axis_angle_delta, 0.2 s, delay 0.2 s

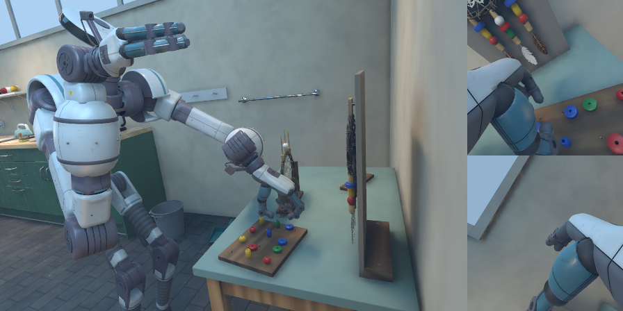R 740 -226 595, 73 68 3, 68 -73 -9, 119, tips 21 -14 152, 30 130 154, 6 130 155. L 781 44 77, -1 0 -100, -97 -24 1, 23, tips 24 -27 133, 25 -87 135, 8 -54 93. Base. Camera 1161 -660 501, -58 77 -25, 81 57 -13

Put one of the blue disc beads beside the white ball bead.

right position: 0.0 0.0 0.0; rotation: 0.10 -0.56 0.82 0.1; thumb: 0.0 0.0 0.0; index: 0.0 0.0 0.0; middle: 0.0 0.0 0.0
left position: 0.5 -1.3 -1.3; rotation: -0.63 -0.68 0.38 0.6; gripper: 2.2; thumb: 0.0 -0.1 0.0; index: 0.0 0.0 0.0; middle: 0.0 0.0 0.0
base: 0.0 0.0 0.0
